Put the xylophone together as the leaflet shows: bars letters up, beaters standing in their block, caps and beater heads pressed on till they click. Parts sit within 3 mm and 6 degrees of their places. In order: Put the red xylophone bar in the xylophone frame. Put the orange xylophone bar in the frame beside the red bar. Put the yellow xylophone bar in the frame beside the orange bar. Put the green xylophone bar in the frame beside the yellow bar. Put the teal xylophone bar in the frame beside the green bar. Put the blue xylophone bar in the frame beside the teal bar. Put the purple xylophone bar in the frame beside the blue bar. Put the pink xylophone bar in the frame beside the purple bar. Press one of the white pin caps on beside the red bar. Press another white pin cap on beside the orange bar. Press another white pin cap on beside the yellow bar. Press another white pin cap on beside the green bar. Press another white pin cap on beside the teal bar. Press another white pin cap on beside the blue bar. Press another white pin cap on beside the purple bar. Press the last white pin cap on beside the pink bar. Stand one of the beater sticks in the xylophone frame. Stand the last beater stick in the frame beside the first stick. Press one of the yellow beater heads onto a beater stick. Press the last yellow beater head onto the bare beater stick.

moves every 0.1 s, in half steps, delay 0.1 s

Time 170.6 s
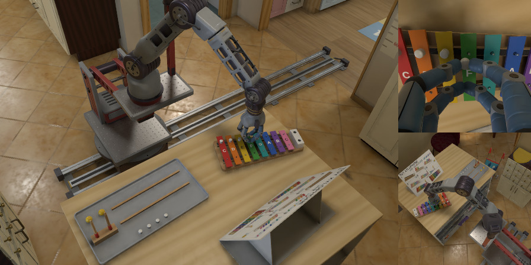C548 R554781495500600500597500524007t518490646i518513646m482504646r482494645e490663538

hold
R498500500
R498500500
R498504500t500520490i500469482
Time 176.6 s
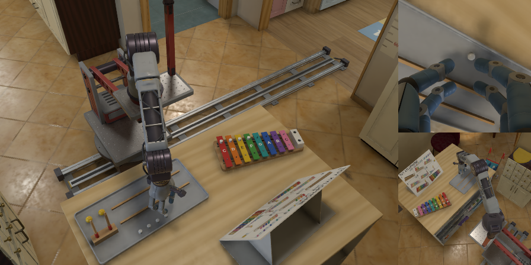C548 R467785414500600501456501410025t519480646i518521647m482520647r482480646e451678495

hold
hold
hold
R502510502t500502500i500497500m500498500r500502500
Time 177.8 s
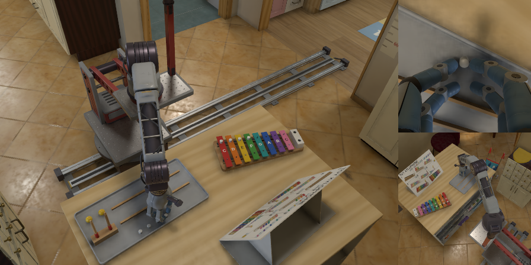C548 R466796414500600500456500410018t519483646i518517647m482517647r482483646e452682492

Rm500501500
hold
Rr500498500
Rt500501500i500498500m500499500r500501500
Rt500504500i500495500m500496500r500504500
hold
Rt500504500i500495500m500496500
Rt500504500i500495500m500496500r500504500
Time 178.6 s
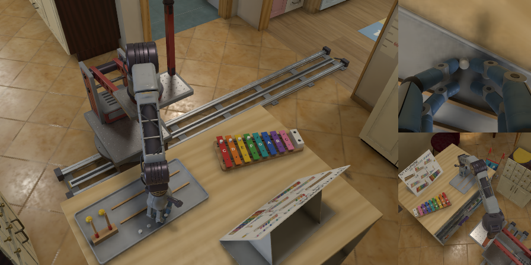C548 R466796414500600499456500410012t519486647i518514647m482514646r482486646e452682492

Rt500499500i500500499m500496500r500504500
Ri500500499m500496500r500504500
Rm500495500r500504500
Rr500504500
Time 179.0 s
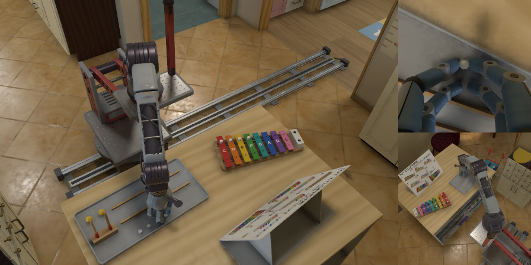C548 R466796414500600499456500410013t519485647i518514646m482509646r482491646e452682492

Rm500496500r500504500
Rm500498500r500502500
Rt500509497i500488496m500489495r500511495
Rt500517492i500476489m500477487r500522487
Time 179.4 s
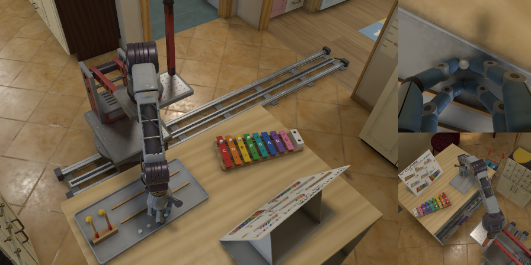C548 R466796414500600500456500410013t519485647i518514646m482507647r482493646e452682492

Rt500522489i500469483m500470481r500529481
R500494500i500471483
R505466505500496500500
R518434515500488500500
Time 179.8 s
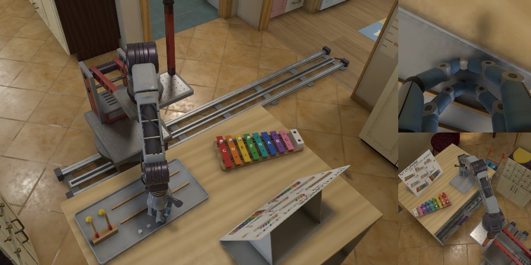C548 R467795414500600500456500410008t519488646i518511645m482505645r482495645e452681493

R543422536500474500500
R567430556500460500500
R583452570500450500500
R590474577502442500500
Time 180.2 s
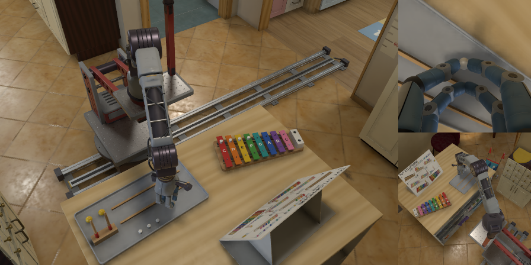C548 R477780423500600499478499402008t519488646i518511645m482505645r482495645e457670505

R596490582502436502500
R598496582500432500500
R598500582500428500500
R596500582500424500500
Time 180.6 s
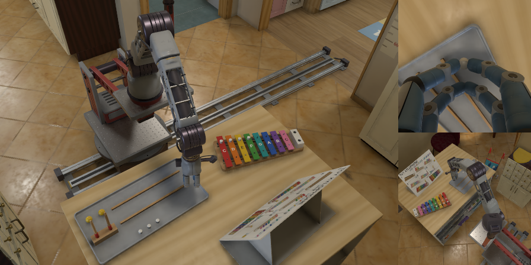C548 R498778441500600499527499404008t519488646i518511645m482505645r482495645e466664515

R598500580502422500500
R596500580502424500500
R596502582500424500500
R596500582500424498500
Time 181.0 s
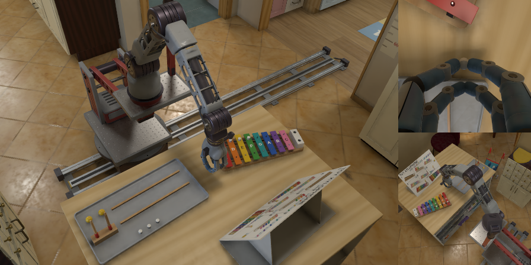C548 R519778459499600500576500434008t519488646i518511645m482505645r482495645e475662524

R598500582502426498500
R598500582502430500500
R596500582500436500500
R596500582500440498500
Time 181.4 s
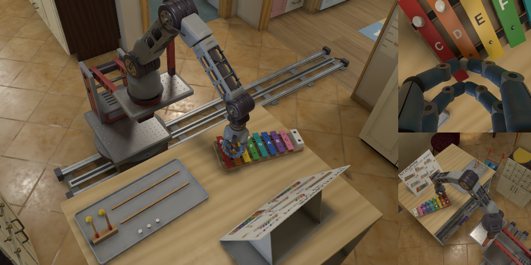C548 R543778479499600500599501489008t519488646i518511645m482505645r482495645e484663532

R594502580500448498500
R589506575500458500500
R570512560500472500500
R551518541502484498500
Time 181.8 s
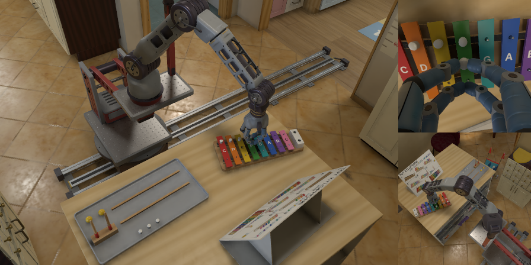C548 R560779493499600499598501520008t519488646i518511645m482505645r482495645e494666538

R525512522
hold
hold
R500500498
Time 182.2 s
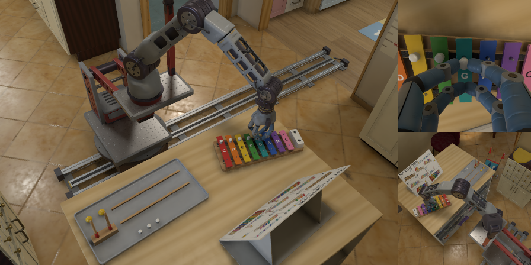C548 R564781498500600500597500524008t519488646i518511645m482505645r482495645e496667539

hold
R500506498
R502512498
R502518498
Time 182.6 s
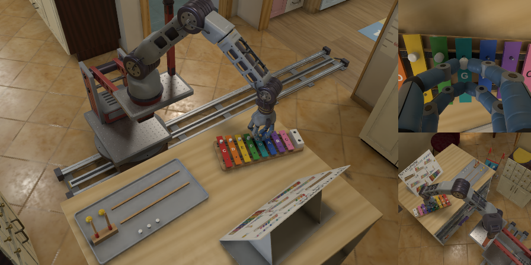C548 R565782497500600500597500524008t519488646i518511645m482505645r482495645e497668538

R500520500
R498518500
R500516500
R500514500
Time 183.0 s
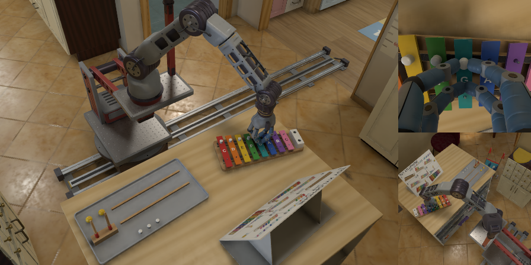C548 R565786497500600500597500524008t519488646i518511645m482505645r482495645e498669537

R500512500
R500510500
R500510500
R500512500
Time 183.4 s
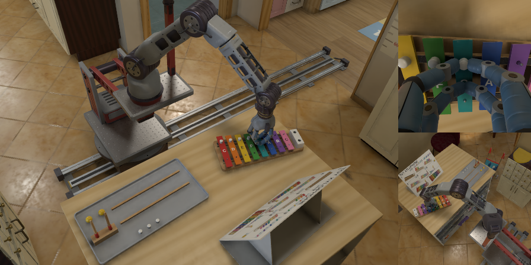C548 R565788497500600501597499524007t519488646i518511645m482505645r482495645e499670537

R500516500
hold
hold
R500508500
R500502500
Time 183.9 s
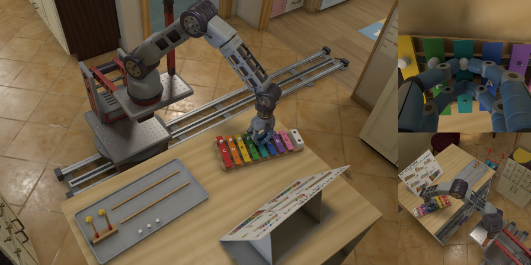C548 R565788497500600501597500524007t519488645i518511645m482505645r482495645e499670537

R500500500
R500498500
R500498500
R500498500
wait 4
R500498500
hold
hold
Rt500511495i500485493m500485492r500515492
Rt500499500i500499500m500499500r500501500
R500496500i500501500m500501500r500499500
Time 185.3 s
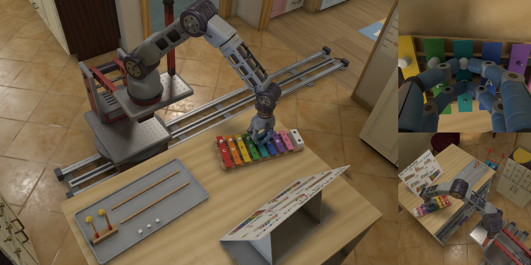C548 R565787497500600500597500524008t519487645i518512646m482505645r482495645e499670537

hold
Rt500500499i500500499m500500499r500500499
Rt500499499i500500499m500500499r500500499
Rt500495500i500504500m500504500r500496500
Rt500492501i500508501m500511501r500489501
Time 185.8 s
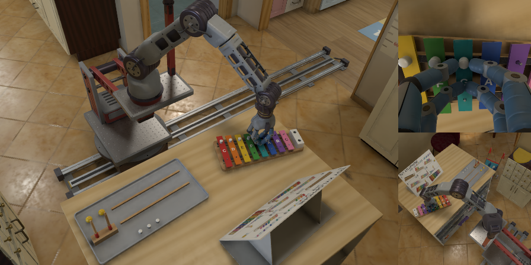C548 R565787497500600500597500524017t519482645i518515646m482509646r482491645e498670537

Rt500494501i500507501m500512501r500489501
Rt500498501i500503501r500491501
hold
Rt500501500m500502500
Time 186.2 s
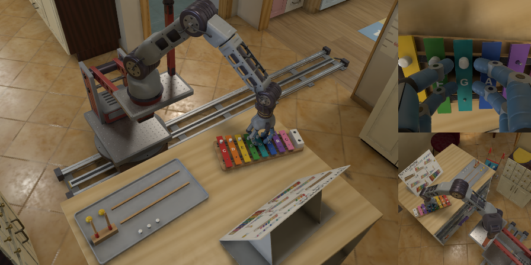C548 R565787497500600500597500524026t519479647i518520647m482519646r482480646e498670537

R489490490500502500500
R469470474500506500500
R444466454500518500500
R420478435500532500500
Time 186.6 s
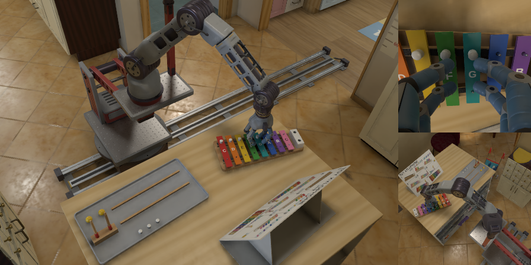C548 R558782492501600500598499517025t519479646i518520647m482520646r482480646e493666536

R406492420500546500500
R401496416500556502500
R401500416500562502500
R402500418500566500500
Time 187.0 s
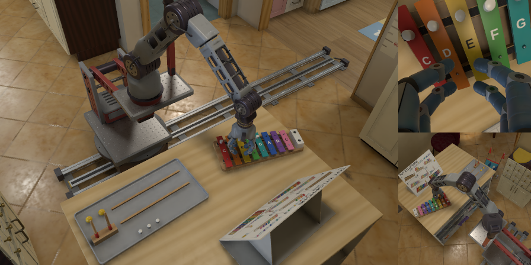C548 R537781474500600500597500478025t519479646i518520647m482520646r482480646e483664528

R402500418500570500500
R400500418500574502500
R401500416500576502500
R402500418500576500500
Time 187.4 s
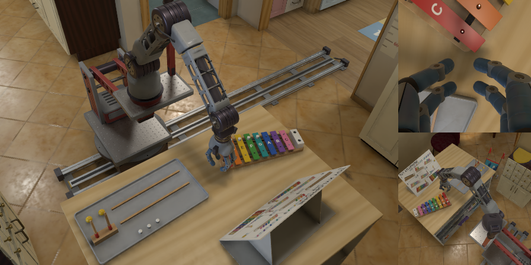C548 R516781456500600500571500430025t519479646i518520647m482520646r482480646e473664520

R402500418500576500500
R400500418500576502500
R401502416500576502500
R402500418500572500500
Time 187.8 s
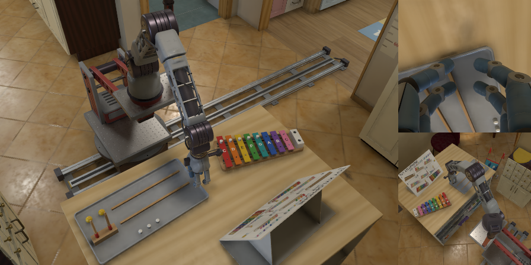C548 R494781438500600501521500402025t519479646i518520647m482520646r482480646e464667511

R402500418500568500500
R400500418500562502500
R402504418498556502500
R406508420498548500500
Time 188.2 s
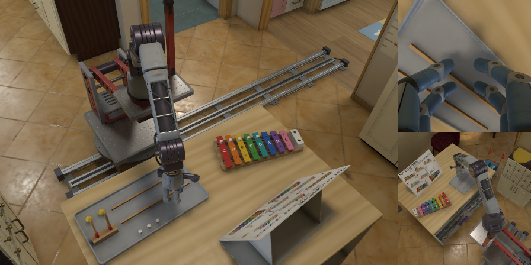C548 R473781420500600500474500404025t519479646i518520647m482520646r482480646e454673501

R418514432500536500500
R438524449500522502500
R464522471498510502500
R486512488
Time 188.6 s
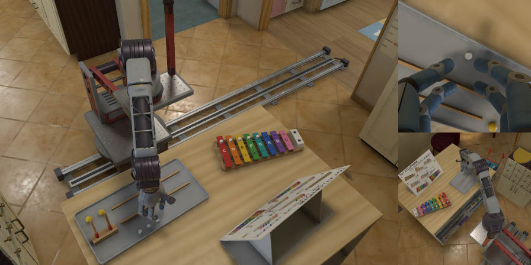C548 R459785409500600500456500410025t519479646i518520647m482520646r482480646e448681492

hold
hold
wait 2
R500510500t500501500i500498500m500499500r500501500
R502520500i500497499m500498500r500502500
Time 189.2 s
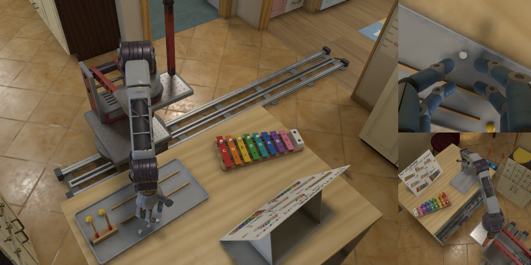C548 R459786408500600500456500410025t519479646i518520647m482520646r482480646e448681492

R502528502t500508498i500487496m500488496r500512496
R502528502t500502500i500499500m500499500r500501500
R500528500t500505499i500494498m500493498r500507498
R500526500t500498501i500506502m500505502r500495502
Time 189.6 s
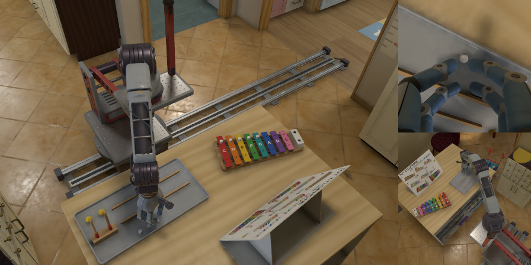C548 R459792409500600500456500410014t519484646i518514645m482514645r482486645e448683490

R500524500
R500520500
R500512500
hold
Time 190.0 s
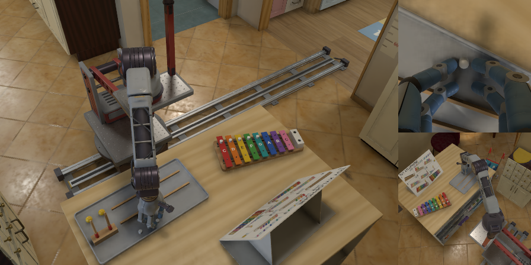C548 R459796409500600500456500410019t519483646i518518647m482518646r482482646e448685489

hold
R500502500t500503500i500496500m500497500r500503500
Rt500504500i500495500m500495500r500504500
Rt500504500i500495500
Rt500504500i500495500m500495500r500504500
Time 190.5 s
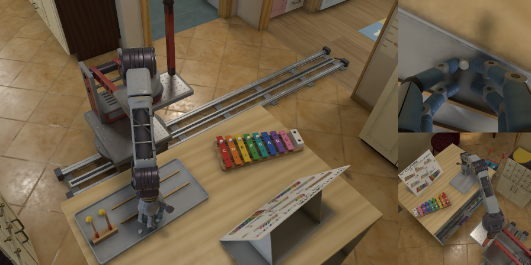C548 R459796409500600500456500410013t519486646i518514647m482514646r482485646e448685489

Rt499500500i500499500m500495500r500504500
Rm500495500r500504500
Rt500499500m500495500r500504500
Rm500495500r500504500
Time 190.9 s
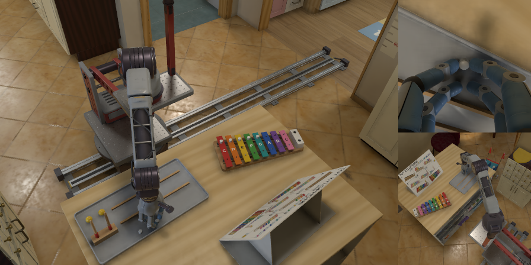C548 R459796409500600499456499410013t518485647i518514647m482509647r482490646e448685489

Rm500495500r500504500
Rr500504500
Rt500504499i500494498m500495498r500504498
Rt500513495i500481492m500483491r500517492
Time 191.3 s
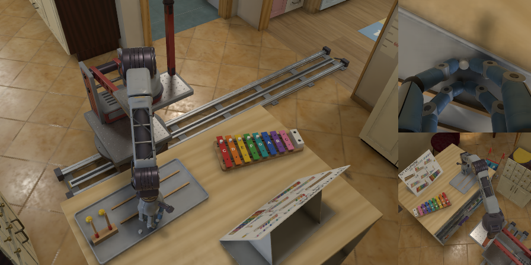C548 R459796409500600500456499410012t519486647i518513647m482506647r482492647e448685489

Rt500520490i500471485m500472483r500527484
Rt500522488i500469482m500470480r500530481
R504482503500498500500
R511446508500494500500t500521489
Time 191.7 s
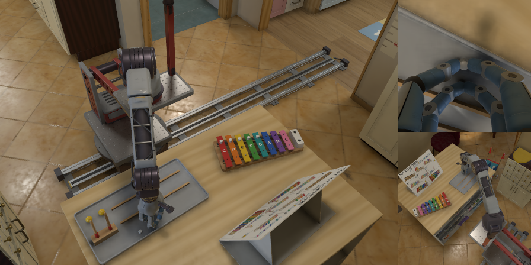C548 R460795409500600500456500410007t519488646i518511646m482504646r482494646e448684490

R531422524500484500500
R558424546500470500500
R584440564500460500500
R595464574502452500500
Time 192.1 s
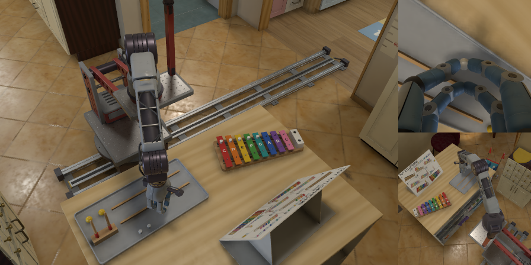C548 R471780418500600499475499403007t519488646i518511646m482504646r482494646e453673500

R600486578502446500500
R602496581500442500500
R602498579500438500500
R602500579502436500500
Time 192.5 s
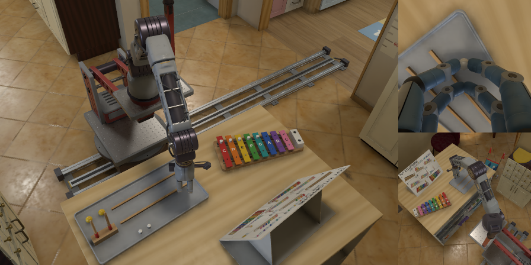C548 R493778435500600499519499402007t519488646i518511646m482504646r482494646e463667511

R602500579502434500500
R602500581500430500500
R602500581500430498500
R602500579502430498500
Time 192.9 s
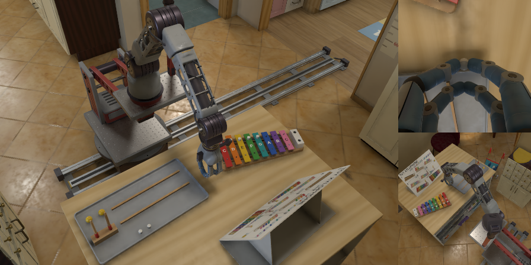C548 R515778453500600499565500424007t519488646i518511646m482504646r482494646e472664520

R602500579502430500500
R602500581500432500500
R602500581500436498500
R602498579500438498500
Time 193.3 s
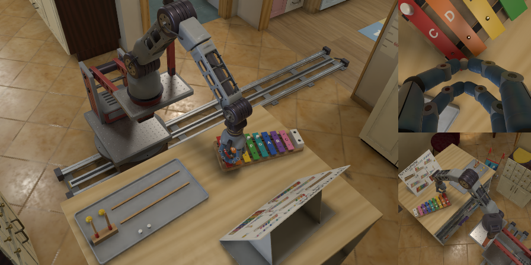C548 R537778470500600500594500466007t519488646i518511646m482504646r482494646e482664527

R602500579500442500500
R602500581500446500500
R600502580502450500500
R598502578500458498500
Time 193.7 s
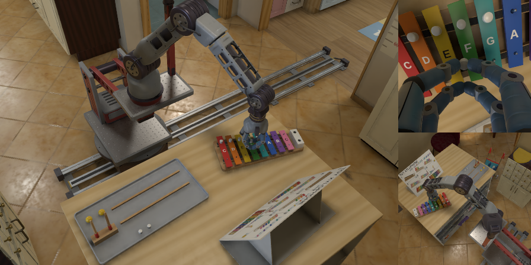C548 R559778487499600500600501507007t519488646i518511646m482504646r482494646e493667535

R586510566500468498500
R564516551500480498500
R538518529502492500500
R516506512
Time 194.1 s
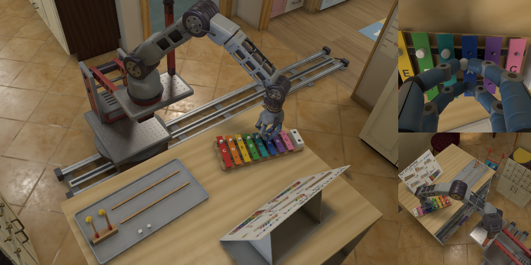C548 R574780499500600500597501524007t519488646i518511646m482504646r482494646e502672539

R504502503500500498500
hold
hold
R500506500
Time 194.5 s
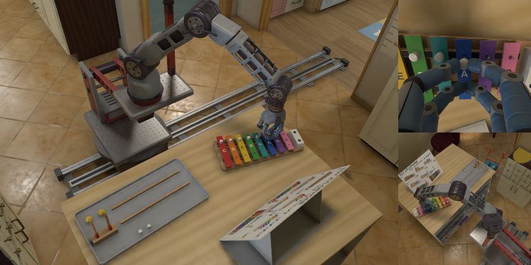C548 R574781499500600500597500524007t519488646i518511646m482504646r482494646e502672539

R502512500
R502518500
R500520500
R500520500
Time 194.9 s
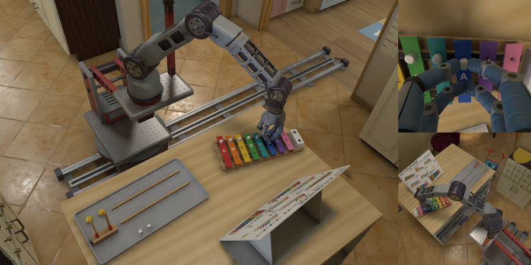C548 R575784499500600500597500524007t519488646i518511646m482504646r482494646e503673538

R500516500
R500514500
R500512500
R500512500
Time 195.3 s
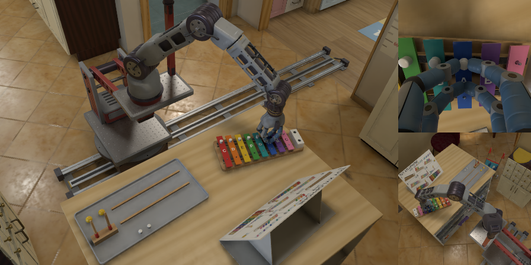C548 R575787499500600500597500524007t519488646i518511646m482504646r482494646e504674538

R500510500
R500514500
R500516500
hold
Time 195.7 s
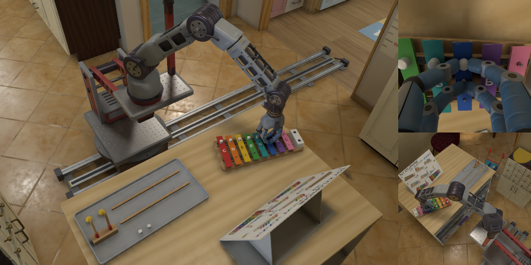C548 R575788499500600500597500524007t519488645i518511646m482504646r482494646e504675537

hold
R500508500
R500502500
R500500500
R500498500
hold
R500498500
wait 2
Rt500516493i500476488m500477487r500523487
Rt500505498i500491497m500492496r500508496
